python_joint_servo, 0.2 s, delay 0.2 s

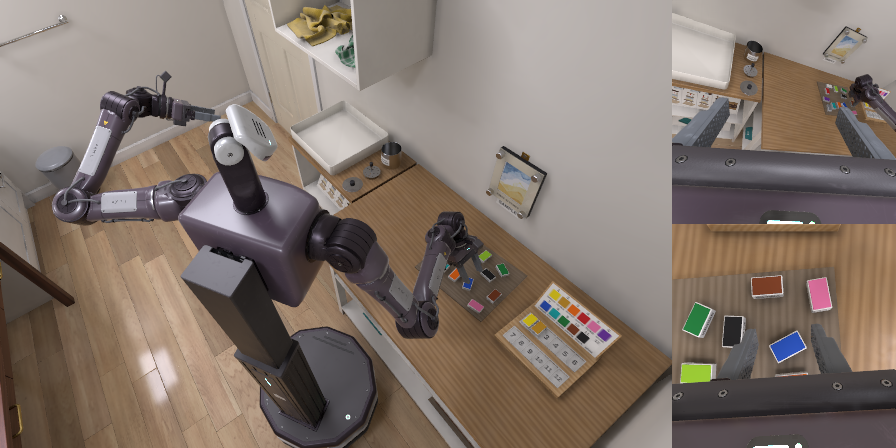R joints -5 34 -3 95 18 -104 -81, 382 -491 84, -22 -50 -84, -91 41 0, 54. L joints 87 121 -56 121 -54 54 -78, 371 368 542, 57 -66 -48, -56 -75 36, 110. Torso joints 808. Base. Camera -377 -484 1260, 53 34 -78, 41 -90 -11
right.servo_j([-0.080, 0.593, -0.057, 1.654, 0.313, -1.816, -1.420])
right.gripper.move(0.054)
left.servo_j([1.525, 2.117, -0.984, 2.108, -0.934, 0.947, -1.355])
left.gripper.move(0.110)
torso.move(0.808)
base.move(0.000, 0.000, 0.000)

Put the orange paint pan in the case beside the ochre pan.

right.servo_j([-0.001, 0.570, -0.209, 1.638, 0.293, -1.847, -1.318])
left.servo_j([1.527, 2.119, -0.985, 2.109, -0.934, 0.948, -1.355])
